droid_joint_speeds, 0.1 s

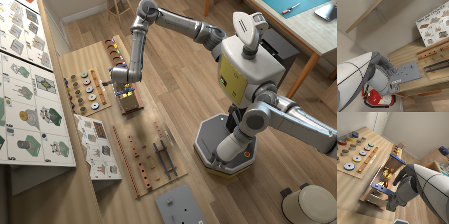R joints 112 56 -111 103 101 -94 160, 647 -289 1080, 5 7 -100, -18 -98 -8, 17, tips 16 28 122, 17 74 123, 7 47 80, -11 44 71. L joints 47 115 -8 144 100 -81 75, 427 361 1255, 0 0 -100, -96 -27 0, 35, tips 14 -25 134, 26 -77 136, 7 -77 135, -11 -43 71. Torso joints 726. Base. Camera 659 554 2061, -15 -50 -85, -90 42 -8

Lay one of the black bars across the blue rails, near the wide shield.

[0.11, -0.05, 0.03, -0.07, 0.11, -0.08, -0.04, 0.83, 0.000, 0.000, 0.000, 0.000, 0.000, 0.000, 0.000, 0.000, 0.000, 0.000, 0.000, 0.000, -0.02, -0.05, 0.05, -0.02, 0.00, -0.07, 0.00, 0.66, 0.000, 0.000, 0.000, 0.000, 0.000, 0.000, 0.000, 0.000, 0.000, 0.000, 0.000, 0.000, -0.006, 0.000, 0.000, 0.00]
